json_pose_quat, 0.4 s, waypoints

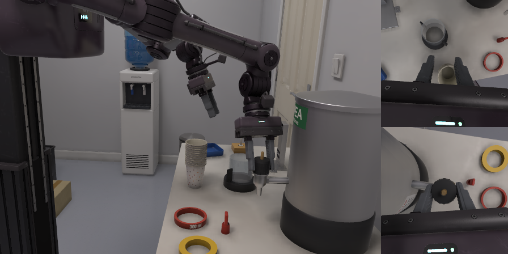R 600 -59 175, 14 -40 -91, -94 -33 1, 40. L 458 168 252, 42 -7 -91, -16 -99 0, 36. Base. Camera 529 -835 475, -14 96 -26, 99 15 3
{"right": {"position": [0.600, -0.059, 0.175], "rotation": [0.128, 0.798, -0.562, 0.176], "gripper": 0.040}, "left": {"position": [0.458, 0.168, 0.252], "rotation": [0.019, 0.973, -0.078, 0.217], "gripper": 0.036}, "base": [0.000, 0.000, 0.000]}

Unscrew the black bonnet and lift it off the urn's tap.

{"right": {"position": [0.602, -0.059, 0.175], "rotation": [0.124, 0.802, -0.556, 0.177], "gripper": 0.030}, "left": {"rotation": [0.019, 0.973, -0.078, 0.216]}}
